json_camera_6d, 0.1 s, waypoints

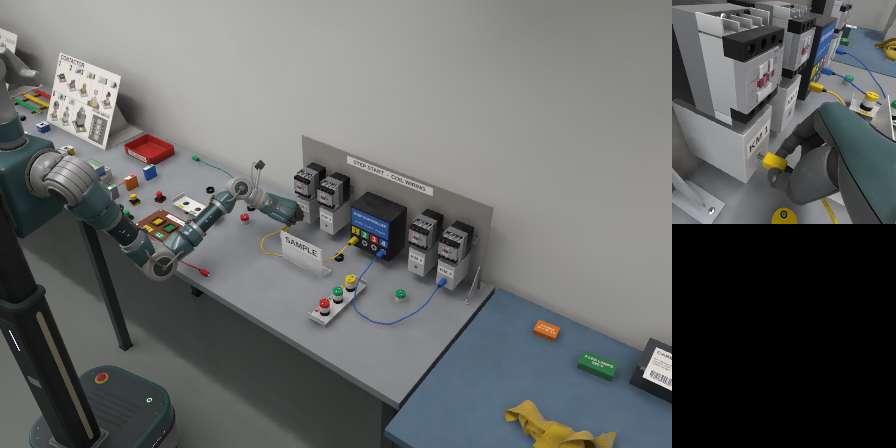R -123 -20 1973, 39 43 81, 86 14 -49, 4, tips 16 32 123, 16 57 125, 7 45 62, -10 43 56, -22 42 51. Base. Camera 1255, -2 -80 -61
{"arm": {"position": [-0.123, -0.020, 1.973], "rotation": [0.326, -0.890, 0.317, 0.860, 0.140, -0.491], "gripper": 0.004, "thumb": [0.016, 0.032, 0.123], "index": [0.016, 0.057, 0.125], "middle": [0.007, 0.045, 0.062], "ring": [-0.010, 0.043, 0.056], "little": [-0.022, 0.042, 0.051]}, "base": [0.000, 0.000, 0.000]}

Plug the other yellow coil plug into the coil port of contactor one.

{"arm": {"position": [-0.121, -0.022, 1.976], "rotation": [0.330, -0.889, 0.317, 0.859, 0.144, -0.491], "gripper": 0.000, "thumb": [0.017, 0.048, 0.118], "index": [0.019, 0.041, 0.118], "middle": [0.006, 0.045, 0.063], "ring": [-0.010, 0.043, 0.055], "little": [-0.021, 0.041, 0.052]}, "base": [0.000, -0.001, 0.000]}
